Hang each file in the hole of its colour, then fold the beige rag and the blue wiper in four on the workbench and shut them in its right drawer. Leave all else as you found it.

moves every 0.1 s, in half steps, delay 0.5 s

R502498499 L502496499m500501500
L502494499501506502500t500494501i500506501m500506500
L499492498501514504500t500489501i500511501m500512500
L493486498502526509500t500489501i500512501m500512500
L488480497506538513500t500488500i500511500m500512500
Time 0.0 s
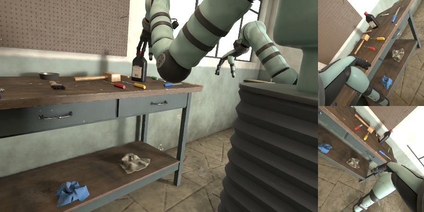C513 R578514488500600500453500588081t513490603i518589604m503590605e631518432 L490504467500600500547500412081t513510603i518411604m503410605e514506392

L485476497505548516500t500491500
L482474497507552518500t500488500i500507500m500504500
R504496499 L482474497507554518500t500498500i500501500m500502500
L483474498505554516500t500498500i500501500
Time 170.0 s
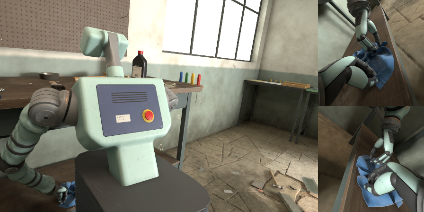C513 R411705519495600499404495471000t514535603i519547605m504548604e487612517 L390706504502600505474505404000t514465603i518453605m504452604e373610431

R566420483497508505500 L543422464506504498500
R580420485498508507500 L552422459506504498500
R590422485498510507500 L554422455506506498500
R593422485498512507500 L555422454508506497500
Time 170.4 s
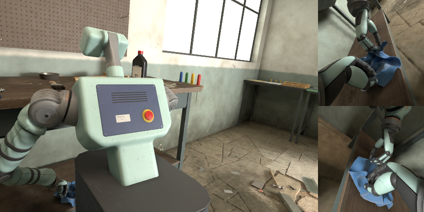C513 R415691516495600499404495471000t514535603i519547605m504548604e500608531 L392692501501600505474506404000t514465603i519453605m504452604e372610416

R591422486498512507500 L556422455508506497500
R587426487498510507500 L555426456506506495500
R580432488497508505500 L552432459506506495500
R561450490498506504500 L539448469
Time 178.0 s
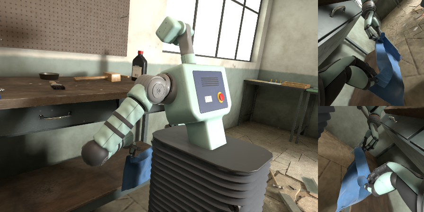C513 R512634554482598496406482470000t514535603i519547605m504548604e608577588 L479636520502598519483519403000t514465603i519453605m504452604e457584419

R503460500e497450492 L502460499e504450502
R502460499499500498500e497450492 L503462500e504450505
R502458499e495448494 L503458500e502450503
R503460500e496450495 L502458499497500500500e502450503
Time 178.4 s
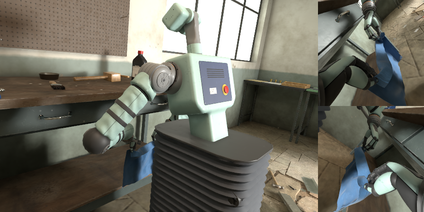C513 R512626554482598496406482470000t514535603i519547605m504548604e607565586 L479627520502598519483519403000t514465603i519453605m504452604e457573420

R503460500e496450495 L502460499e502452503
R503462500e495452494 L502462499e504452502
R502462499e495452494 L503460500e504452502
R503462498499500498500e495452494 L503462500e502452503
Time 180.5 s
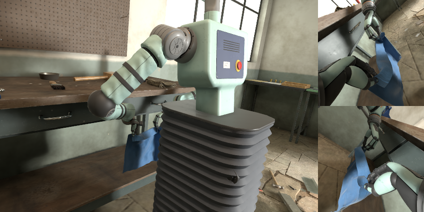C513 R513605553484599495406483470000t514535603i519547605m504548604e605535583 L479606519503599517483517403000t514465603i519453605m504452604e460543422

R493384491507494479500 L495380494480500503500
R494382489507494479500 L495378494478500505500
R493380491505494481500 L493376495478500502500
R488380492506492482500 L490376497480500503500
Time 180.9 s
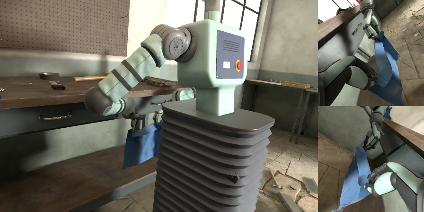C513 R512593553490599497406490468000t514535603i519547605m504548604e602529588 L478594518502599510483511402000t514465603i519453605m504452604e454538422

R482382497506492485500 L484380500482498504500
R469388506503488490500m500495498 L471386508490492500500
R456394515499484496500 L457392516496488498500
R443398522498482501500 L443396522502486499500
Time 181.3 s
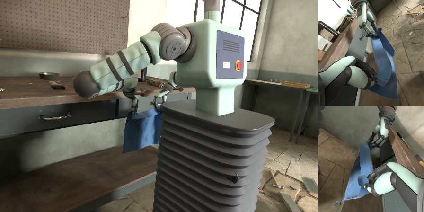C513 R511572551503600502407503465000t514535603i519547605m504548604e595518594 L477572516499600497483497401000t514465603i519453605m504452604e445527427

R438402529497482505500 L436400528506486501500
R436410535495482507500 L434408532508486501500
R437416543495484509500 L433416538510486500500
R437428550493486513500t500514494 L433428548514488499500e498488520
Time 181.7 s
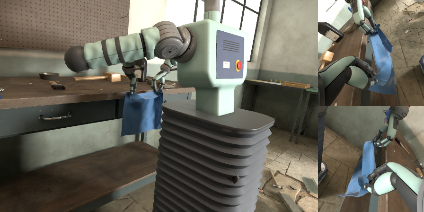C513 R505544551513599506411515457000t514535603i519547605m504548604e579495600 L471544517498599486487486402000t514465603i519453605m504452604e434503436

R438440560490488516500 L434438555518490501500
R440452569488492517500 L435450559520492502500
R441464570489494519500 L436462561521494504500
R446486564490496516500 L442486559520496502500
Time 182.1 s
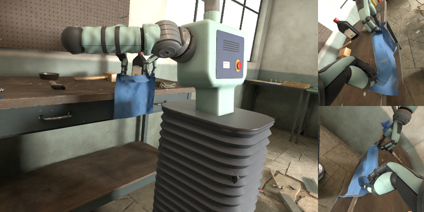C513 R490524558509599505417511445000t514535603i519547605m504548604e570487598 L456524523500599490497490401000t514465603i519453605m504452604e433491437

R449510558491500515500 L445512554518496503500
R453532553493504513500 L449532551515498503500
R454546552494508512500 L452544549515500503500
R456550550493508511500 L455550546515500503500
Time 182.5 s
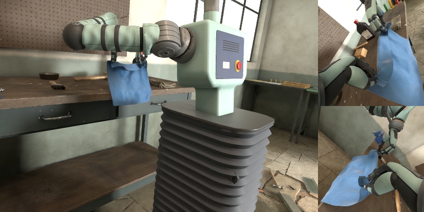C513 R476512571498600497422496438000t514535603i519547605m504548604e562487596 L441511536501600503504503400000t514465603i519453605m504452604e432492444

R459548548495508509500 L458550544512500503500
R472546532498506507500 L469546532508500504500
R488540514 L487540516
R513528490506500495500 L515530490496498501500
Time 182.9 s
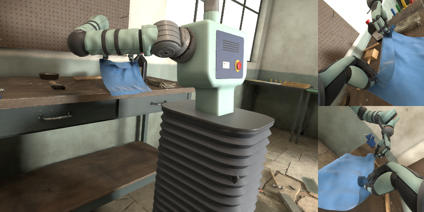C513 R463515583488599489423484438000t514535603i519548605m504548605e554493591 L428515548500599515506515401000t514465603i519453605m504452604e434500451

R534518468510498490500 L538518470487498500500
R548512454511496488500 L549512459482500499500
R553512450512494486500 L552512453482500499500
R550512450510494484500 L551512455482500499500
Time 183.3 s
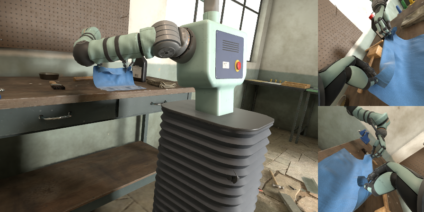C513 R455526592482597485422477442000t514535603i519548605m504548605e546497586 L420525556499598522506522403000t514465603i519453605m504452604e436507456

R545510451509494485500 L545510457482500499500
R535506464507496489500 L535506467486500498500
R525504477504496492500 L527502479490500497500
R514500489 L515500490
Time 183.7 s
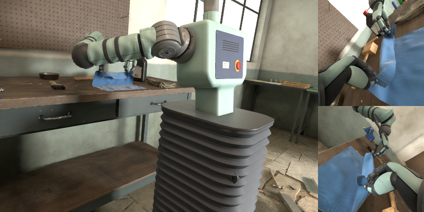C513 R461530586488599492421485440000t514535603i519548605m504548605e553500590 L426530551499599514506514401000t514465603i519453605m504452604e435506451

R506498498m500495498
hold
hold
hold
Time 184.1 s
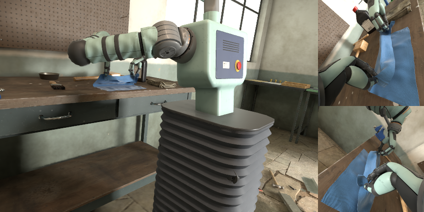C513 R471533576498600499423498436000t514535603i519548605m504548605e560500593 L436533541499600502507502400000t514465603i519453605m504452604e434504445

hold
R506496501 L504496502
L506494501
L506494501
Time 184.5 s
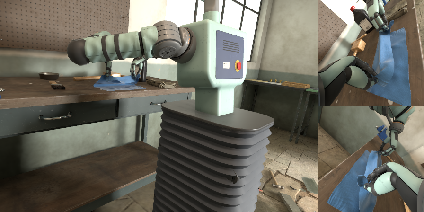C513 R472533575500600499424499435000t514535603i519548605m503548605e560500593 L436533540500600500507500400000t514465603i519453605m504452604e434504445

R503496500
hold
hold
R506508495500498503500 L503508495501500502500
R513518490498496504500 L506520488504498502500
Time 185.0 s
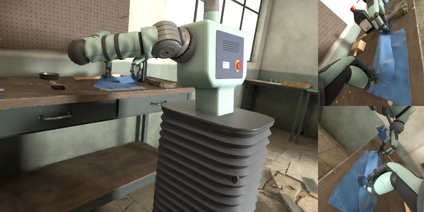C513 R472533576500600499424499435000t514535603i519548605m503548605e560500593 L437533540500600500507500400000t514465603i519453605m504452604e434503445

R514530486497494505500 L506532482506494501500
R513538484497494505500 L508540481507494499500
R510540490497496502500 L506540488506496501500
R506534498498498501500 L502536496e511532488
R503530500 L500530500
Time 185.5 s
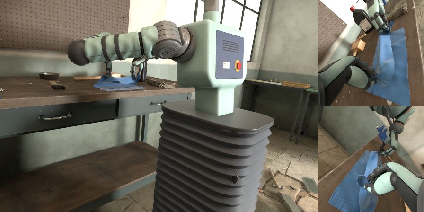C513 R473535575498600499425498434000t514535603i519548605m503548605e562502594 L437535539499600502507502400000t514465603i519453605m504452604e434505443

R501522502 L501522502
R501512502 L503512500
R503504500i498490496 Li498511495
Rt499505497i499497498m500501499 L502498499t500495498i498504498m500499500
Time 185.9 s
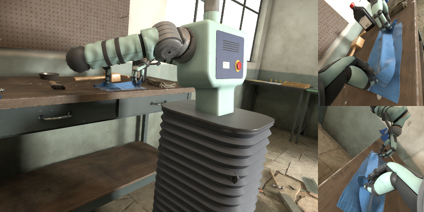C513 R474544572496600496427495432000t514535603i519548605m503548605e564508593 L438544536499600506511506401000t514465603i519453605m504452604e436512439

R504496502t499489501i499510501m500512501 L503498498t499511501i499490500m500488501
R505496503t499478502i500519501m500519501 L503498495t499523502i499481501m500481501
R507496505t499476502i500520501m500517501 L503496495t499525501i500479500m500483500
R508496504t499483501i500512500 L503496495t499517501i500487500m500490500
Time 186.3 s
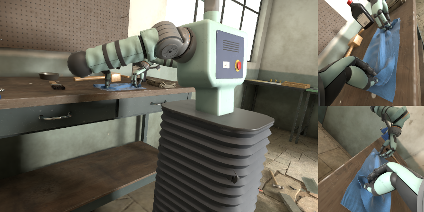C513 R474548573496600496427495432000t514535603i518548605m503548605e564510592 L437548537499600505511505401000t514465603i519453605m504452604e437514439

R507496502t500492500 L503496495
R505498503 L503496495t500502500
R507498505 L503496495
R508496504 L503496495
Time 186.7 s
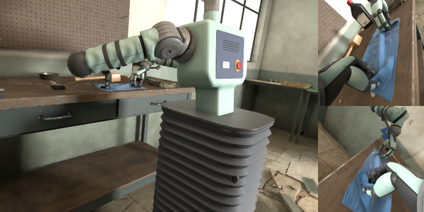C513 R475548573496600496427495432025t513523604i518560606m503561606e564510592 L437548536499600505511505401025t513478604i518441606m504439605e437514438

R507496502 L503496495
R505498503 L503496495
R507498505t500501500 L503496495
R508498504 L503498495
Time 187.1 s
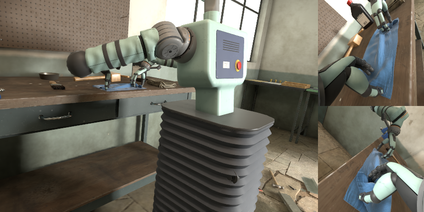C513 R476548574496600496427495432044t513511605i518567605m503567605e565510592 L438548535499600505511505401044t513489605i518433605m504433605e437514436

R508496504 L503496495
R505492503 L503492495
R505486503 L503486495
R507468502 L503468495
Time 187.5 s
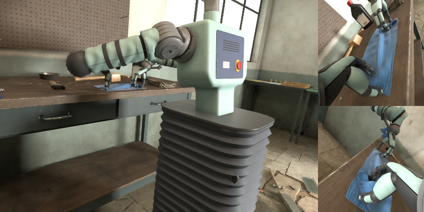C513 R476548575496600497427495432045t513510605i518567605m503567605e566510593 L438548533499600505511506401043t513489604i518433605m504433605e437513435

R507450502 L503450498
R501440502 L506440501500502500500
R492440499t500497500i500503500m500503500 L511438504500508500500t500503500i500497500m500497500
R463450496t500492500i500508500m500508500 L524448524500524500500t500508500i500492500m500492500
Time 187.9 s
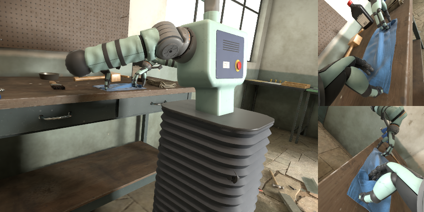C513 R477547576496600497427495432044t513511605i518567605m503567605e567509593 L438547532499600505511506401043t513489604i518433605m504433605e437512434

R434462491t500486500i500513500m500513500 L539462546500540500500t500513500i500487500m500486500
R417472489t500486500i500513500m500513500 L547472559500550500500t500514500i500487500m500486500
R409476488 L553476563498556501500
R405476486503500500500 L557476565498558501500
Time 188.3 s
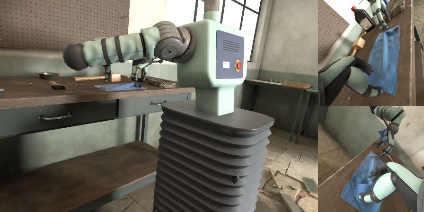C513 R477535576496600497427495432045t513511605i518568605m503568605e566503595 L439535532499600506508506400044t513489604i518432605m504432605e435506435

R409476485 L555476563499554498500
R427480489m500501500 L545480551500544500500
R450486491 L534484537501532502500
R477492493 L521490519500518500500
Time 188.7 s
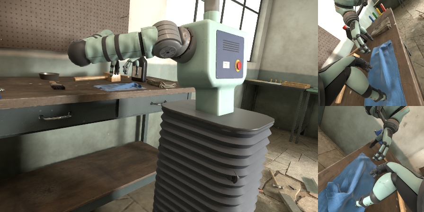C513 R459529574497600496427495432074t513496605i518583606m503582606e547497587 L448529544501600505472505404074t513504605i518418605m504418605e435504450

hold
hold
hold
hold
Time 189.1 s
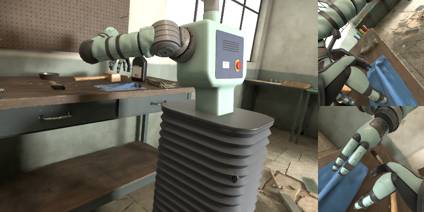C513 R442525572497600496427495432076t513495605i518583605m503583606e527487567 L458525555502600503441504419076t513505604i518417605m504416605e439502467

hold
L502498499
R508496497 L502498499
L502498499
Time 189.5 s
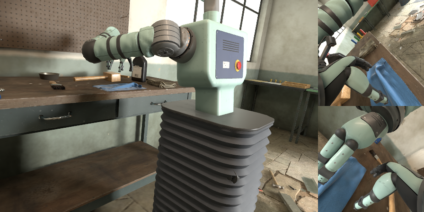C513 R441525571497600497427495432076t513495605i518583605m503583606e526486565 L458525556503600503439504421076t513505604i518417605m504416605e439502469

hold
hold
R504498499
R507498499t500505500i500495500m500495500 L502498499
R517498499t500511500i500489500m500490500 L499498496
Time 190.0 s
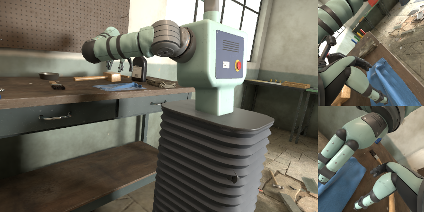C513 R441525571497600497427496432076t513495605i518583605m503583606e527487566 L458525556503600503439504421076t513505604i518417605m504416605e439502468

R532500498t500511500i500489500m500489500 L494496492
R547504498500498500500t500510500i500490500m500488500 L489496486
R554504498t500510500i500489500m500488500e556522558 L485496481
R559504497497498500500t500511500i500490500m500490500 L484496480
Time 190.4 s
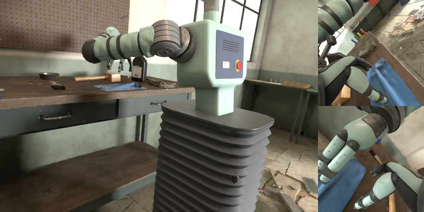C513 R441525571496600497427496432076t513495605i518583605m503583606e527487567 L458525556503600503439504421076t513505604i518417605m504416605e439502468

R560506495497498500500i500495500m500494500 L484496480
R559506497t500503500i500497500m500497500 L484496480
R560506498499496498500t500499500i500498500 L486498483
R560506498t500504499i500495499m500497499 L491498489
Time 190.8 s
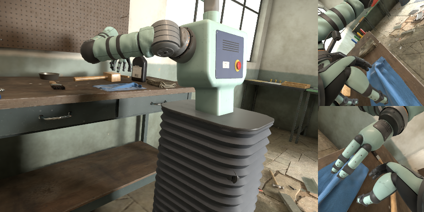C513 R448526571496600498427496431051t513507605i518570606m503570606e538493579 L455526553503600503440504420076t513505604i518417605m504416605e438503465

R556508496t500502500i500499500m500499500 L496496495m499500500
R552512497498498501500
R543518499i500502500m500501500
R533524499
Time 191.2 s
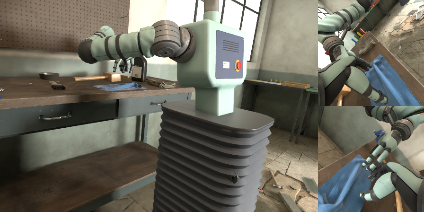C513 R461528570496600497428496431035t513516605i517563606m503562606e551497589 L451525549503600503439504421076t513505604i518417605m504416605e437503461

R527528499
R522530498
R517532499
R514534499
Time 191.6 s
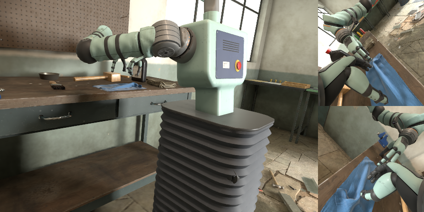C513 R472531569496600497429495429031t513517605i518561606m503561606e561501594 L450525548503600503439504421076t513505604i518417605m503416605e436502460

R510534500
R506532501
R503524500
R503514500
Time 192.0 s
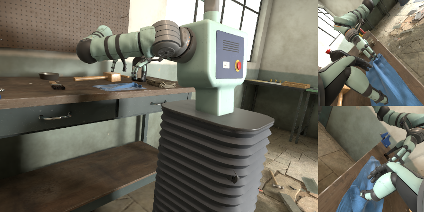C513 R477538569496600497430495429032t513517605i518562605m503562605e566505594 L450525548503600503439504421076t513505604i518417605m503416605e436502460

R503506500
hold
hold
Rt500504500i500498500m500497500
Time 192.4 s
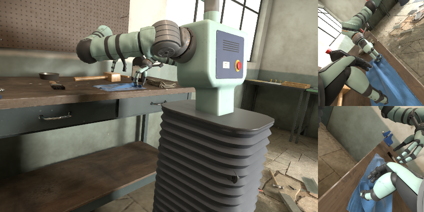C513 R479546569496600496430495429032t513517605i518562605m503562605e567509593 L450525548503600503439504421076t513505604i518417605m503416605e436502461

Rt500506500i500496500m500495500
Rt500506500i500496500
Rt500506500i500496500m500495500
Rt499505500i500496500m500495500
Rt499505500i500496500m500495500
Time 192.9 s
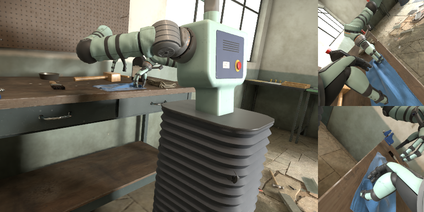C513 R479548569496600497430495429032t513517605i518562605m503562605e567510593 L450525548503600503439504421076t513505604i518417605m503416605e436502461

Rt500506500i500496500m500495500
Rt500506500i500495500m500495500
Rt500506500i500495500m500495500
Rt500506500i500495500m500495500
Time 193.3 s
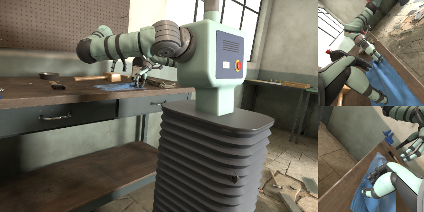C513 R479547569496600497430495429018t513525605i518556605m503555605e567510593 L450525548503600503439504421076t513505604i518417605m503416605e436502461

Rt500506500i500495500m500495500
Rt500506499i500495500m500495500
Rt500507499i500495500m500494500
Ri500494500m500494499
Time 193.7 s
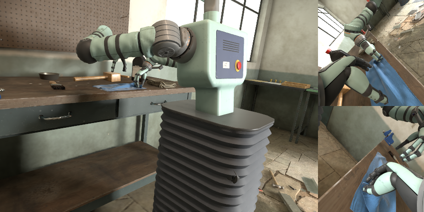C513 R479547569496600497430495429006t513531605i518551605m503549605e567510593 L450525548503600503439504421076t513505604i518417605m503416605e436502461

Rt500503499i500493499m500493499
Ri500492498
Rt500511497i499494498m501496498
Rt501520494i499491497m501494497
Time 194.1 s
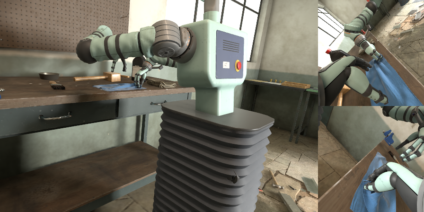C513 R479547569496600497430495429000t513534606i518547606m503545606e567510593 L450525548503600503439504421076t513505604i518417605m503416605e436502461

Rt502527490i498487494m501492495
Rt503528489i498485494
hold
hold
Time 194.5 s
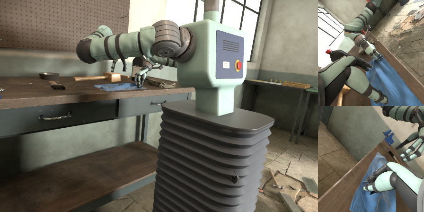C513 R479547569496600497430495429000t513532606i518543606m503542607e567510593 L450525548503600503439504421076t513505604i518417605m503416605e436502461

Rm503491496
hold
Rm502491495
R500498500
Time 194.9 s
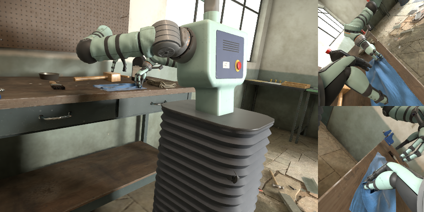C513 R479547569496600497430495429000t513536606i521543606m501541606e567510593 L450525548503600503439504421076t513505604i518417605m503416605e436502461

hold
hold
hold
R508492504
R515488506 L504496499
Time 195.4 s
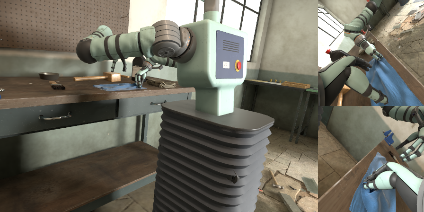C513 R478547569496600497430495429000t514536606i521543606m503542607e567510593 L450525548503600503439504421076t513505604i518417605m503416605e436502461

R522490511
R527492517
R526496520
R522500518
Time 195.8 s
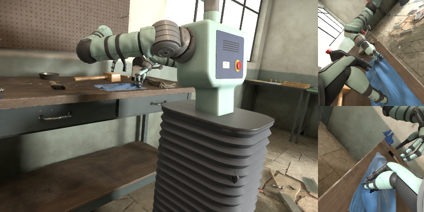C513 R479547570496600497430495429000t513536606i521543606m501541606e567510593 L450525548503600503439504421076t513505604i518417605m503416605e436502461

R514506512
R507508505
hold
hold
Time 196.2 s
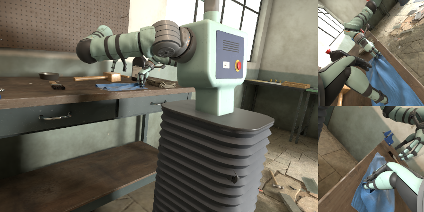C513 R483546573496600497430495429000t513536606i521543606m501541606e572509595 L450525548503600503439504421076t513505604i518417605m503416605e436502460

hold
hold
R503498500
R502500499
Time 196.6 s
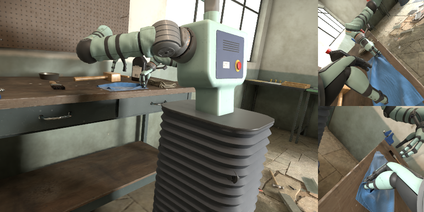C513 R485548574496600497430495429000t513536606i521543606m501541606e574510595 L450525548503600503439504421076t513505604i518417605m503416605e436502460

hold
R504498502t502523491i496487494m503493496
R507496502t500512495i496494497m502498497
R508496504t500503498i498498499m501501499
R509496505t499493499i502505500m500507499
R508496504t499497499i501499499m501503499
R508498504t499492498i501505498m501508499
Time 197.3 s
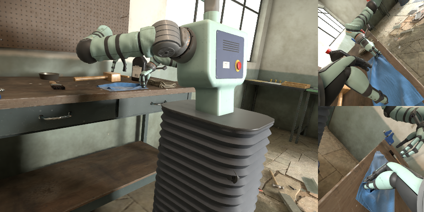C513 R485548574496600497430495429000t513536606i521543606m501541606e574510595 L450525548503600503439504421076t513505604i518417605m503416605e436502460

R508498504t500497500i500501499m500503500
R508496504t500492500i500508500m500508500
R508496504t500496501i500505501m500504501
R508498504t500491500i500509500m500509500
